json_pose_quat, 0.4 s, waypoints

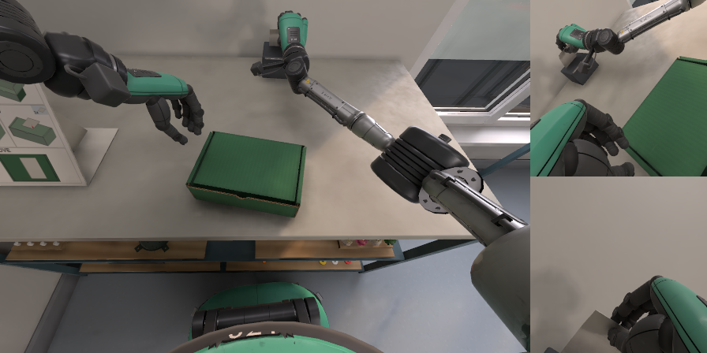R 851 -136 929, 90 -2 -43, 43 -2 90, 0, tips 16 45 122, 21 56 125, 4 56 125, -12 52 121, -27 54 110. L 452 103 927, -3 -8 -100, -75 66 -3, 15, tips 15 -32 125, 21 -62 125, 4 -62 126, -12 -63 122, -27 -65 109. Base. Head -6 46. Camera 168 -8 1206, 53 -7 -85, -10 -99 2
{"right": {"position": [0.851, -0.136, 0.929], "rotation": [0.381, 0.607, 0.589, 0.373], "gripper": 0.000, "thumb": [0.016, 0.045, 0.122], "index": [0.021, 0.056, 0.125], "middle": [0.004, 0.056, 0.125], "ring": [-0.012, 0.052, 0.121], "little": [-0.027, 0.054, 0.110]}, "left": {"position": [0.452, 0.103, 0.927], "rotation": [0.031, 0.413, -0.910, 0.031], "gripper": 0.015, "thumb": [0.015, -0.032, 0.125], "index": [0.021, -0.062, 0.125], "middle": [0.004, -0.062, 0.126], "ring": [-0.012, -0.063, 0.122], "little": [-0.027, -0.065, 0.109]}, "base": [0.000, 0.000, 0.000], "head": [-0.105, 0.798]}

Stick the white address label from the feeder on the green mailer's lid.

{"right": {"position": [0.854, -0.136, 0.964], "thumb": [0.016, 0.055, 0.118], "index": [0.020, 0.048, 0.122], "middle": [0.005, 0.052, 0.123]}, "left": {"position": [0.453, 0.103, 0.927], "gripper": 0.016, "index": [0.021, -0.061, 0.125], "little": [-0.028, -0.065, 0.109]}, "head": [-0.102, 0.798]}
